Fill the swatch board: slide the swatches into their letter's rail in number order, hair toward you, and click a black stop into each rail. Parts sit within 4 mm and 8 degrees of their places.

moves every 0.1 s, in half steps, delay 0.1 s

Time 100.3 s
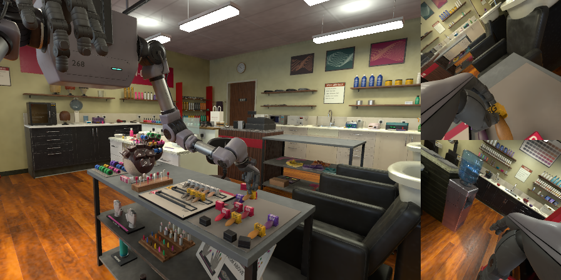C507 R453482330513599504574493433096t515488623i526605624m505606625r484606622l460602603e379500353 L544586492499600495430496429011t515468624i521442625m505441625r489460561l473462555e459523516

L392498526488504503500t503480493i499512496r500499497l500499498
L394500525489504504500
L392502526487502505500r500499498l500499498
L396504526486502503500
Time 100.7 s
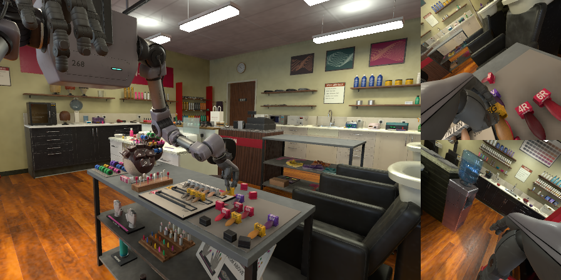C507 R453482330513599504574493433096t515488623i526605624m505606625r484606622l460602603e379500353 L521585497497599487428489431011t515468624i521442626m505441625r488459558l473461553e441520533

L398506525488504503500r500499498l500499498
L416516520491504504500
L442526512493502503500
L468530506
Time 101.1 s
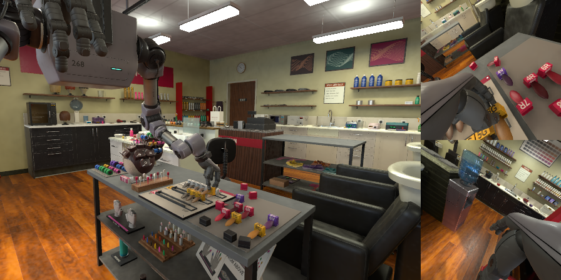C507 R452483330513599504574493433096t515488623i526605624m505606625r484606622l460602603e379500353 L501588502495598479427482434011t515468624i521442626m505441625r488458556l472460551e424512543

L484528504
L496518501498500501500
L500510500
hold
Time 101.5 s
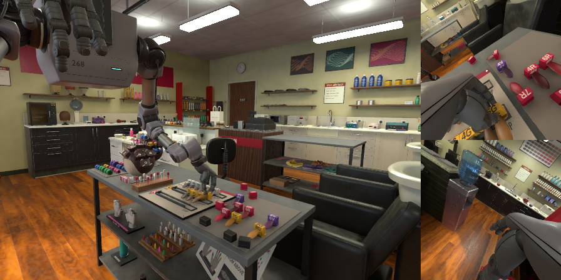C507 R453482330513599504574493433096t515488623i526605624m505606625r484606622l460602603e380500353 L498593503494597477427480434011t515468624i521442626m505441625r488458556l472460551e420512543

hold
hold
hold
L502510499501492502500
L503518501499488503500
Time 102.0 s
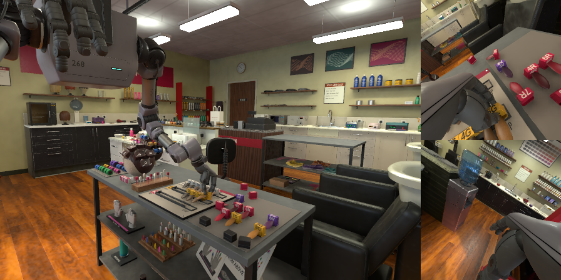C507 R453482330513599504574493433096t515488623i526605624m505606625r484606622l460602603e380500353 L498593503494597477428480434011t515468624i521442626m505441625r488458556l472460551e420512543

L502514506499490503500
L501506513503496501500
L500504504514498497500
L497506493525498492500
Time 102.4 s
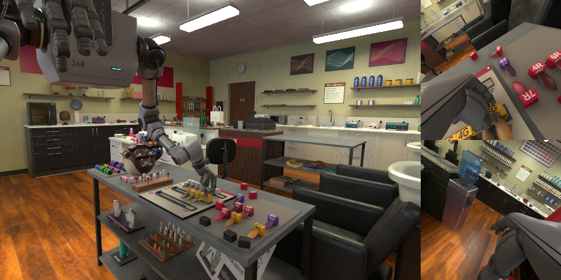C507 R453482330513599504574493433096t515488623i526605624m505606625r484606622l460602603e380500353 L499596504495597478432480429011t515468624i521442626m505441625r488458556l472460551e422513541

L493508488532498489500
L492506490532500489500
L485504500521500494500
L479504513
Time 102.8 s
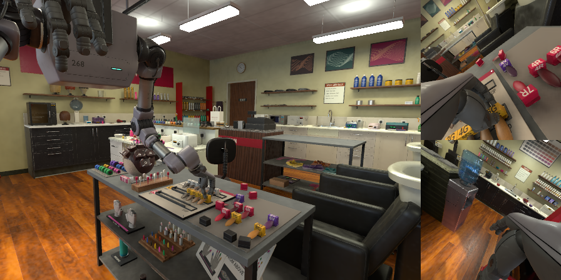C507 R453482330513599504574493433096t515488623i526605624m505606625r484606622l460602603e379500353 L497597502502600499432500427011t515468624i521442626m505441625r488458556l472460551e417519529

L477502522
L474500526
L475500523
L479502519
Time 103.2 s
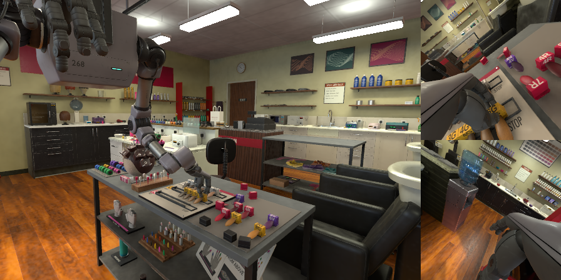C507 R453482330513599504574493433096t515488623i526605624m505606625r484606622l460602603e380500353 L492597507502600500432502427011t515468624i521442626m505441625r488458556l472460551e413517530

hold
L497500503
hold
hold
Lt502485496i499509497m500506498
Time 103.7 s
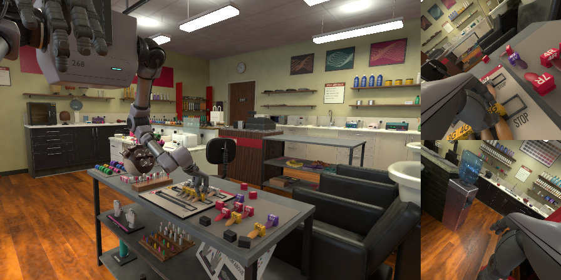C507 R453482330513599504574493433096t515488623i526605624m505606625r484606622l460602603e380500353 L490597509502600500432501427011t515468624i521442626m505441625r488458556l472460551e411515532

L500498500t501495499i500503499m500502499
L500488500t500501500i500499500m500499500
L499480498
L507476491i500499500m500499500
L517478478t500500499
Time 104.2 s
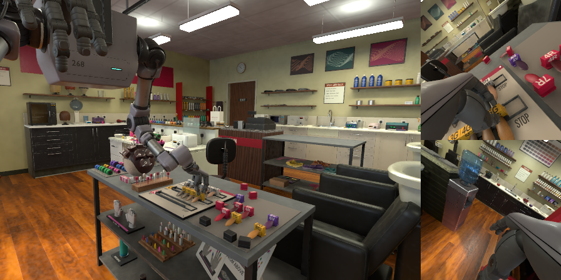C507 R453482330513599504574493433096t515488623i526605624m505606625r484606622l460602603e380500353 L490595509502600500432501427015t515470625i522440626m505440625r488458556l472460551e410515533

L534486454501502502500t500504500i501494500m500495500r500501504l500501503
L550494431501504502500t500507500i501491500m500492500r500502506l500501504
L560500418500504500500t500508500i501490499m500491500r500502508l500501505
L564500412500506500500t500504500l500501505
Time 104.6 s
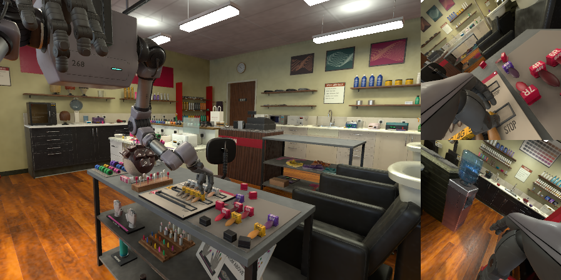C507 R453482330513599504574493433096t515488623i526605624m505606625r484606622l460602603e380500353 L497592500501600500431501428022t515473624i522436626m505436625r488459559l473461553e415519526

L567500409i500497500r500500504l500501504
L565500410500504500500
L567500409498506501500r500500502
L564500412499506503500l500500501
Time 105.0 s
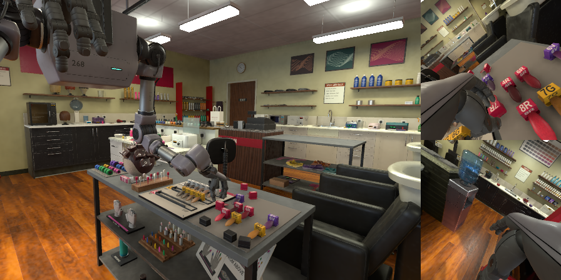C507 R453482330513599504574493433096t515488623i526605624m505606625r484606622l460602603e380500353 L511592480501600501429501430032t515477624i523429625m505430625r489460565l473462559e426527508

L559502421500504500500
L550504431500504500500
L533510453
L519512473
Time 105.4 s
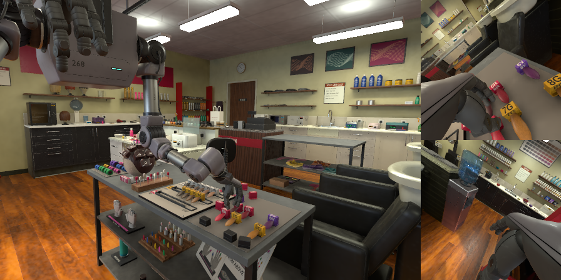C507 R453482330513599504574493433096t515488623i526605624m505606625r484606622l460602603e380500353 L524592463500600500426500433032t515477624i523429626m505430625r489460566l473462560e439528492

L509510490
L503504497
hold
hold
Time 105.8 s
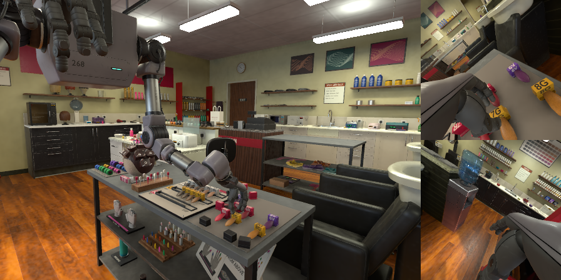C507 R453482330513599504574493433096t515488623i526605624m505606625r484606622l460602603e380500353 L527594459500600500426500433032t515477624i523429626m505430625r489460566l473462560e442528488

hold
L501514502t500498500i500502500m500501500
L501526502497502499500t500495500i499506500m500505500
L501522502
L499512503t500496500i499506500m500505500
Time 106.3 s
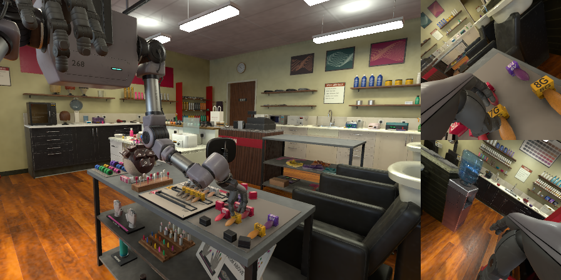C507 R453482330513599504574493433096t515488623i526605624m505606625r484606622l460602603e380500353 L527597459500600500425500433029t515475624i522431626m505431625r489460566l473462560e443528488

L500506500t500496500i499506500m500505500
Lt500496500i499506500m500505500
Lt500496500i499506500m500505500
Lt500496500i499507499m500505500
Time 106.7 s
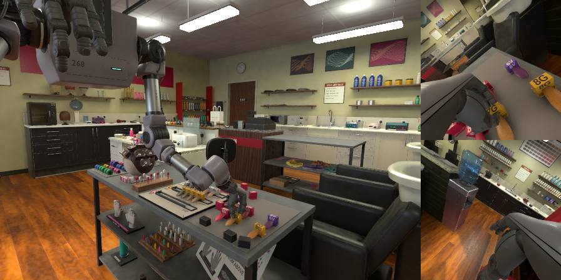C507 R453482330513599504574493433096t515488623i526605624m505606625r484606622l460602603e380500353 L527599459500600499425500434016t515470624i522439626m505438625r489460566l473462560e443528488

Lt500501500i500501499m500505500
L500498500t501494498i500504498m500501499
L498486501t502486496i499507498m500503498r500500497l500500498
L499470503t502478493i499510497m500506496
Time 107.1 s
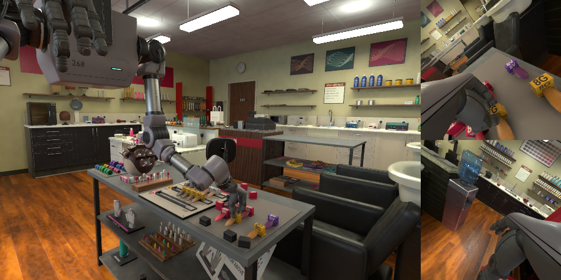C507 R453482330513599504574493433096t515488623i526605624m505606625r484606622l460602603e380500353 L527598459501600499425500434014t515471625i521441625m505442626r489460566l473462560e443528488

L493454509t502479493i499511496m500508496r500500497l500500497
L487446520498498501500i499512496m500509496r500500497
L472456543494498502500r500500497l500500498
L459470566491498504500i499512496r500500497l500500498
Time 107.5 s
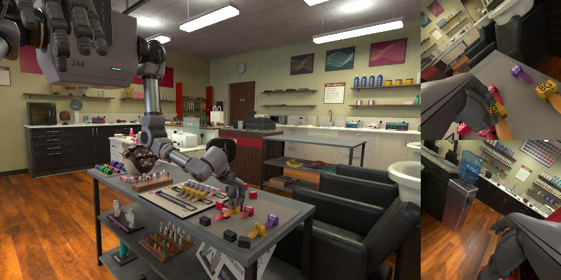C507 R453482330513599504574493433096t515488623i526605624m505606625r484606622l460602603e379500353 L525589462500600498426499433011t514468624i521442626m505441625r489460562l473462557e439528492

L449486583489498504500r500500497l500500498
L445496589487498505500
L446500586486498503500t503480493r500499497l500499498
L445502589486498503500
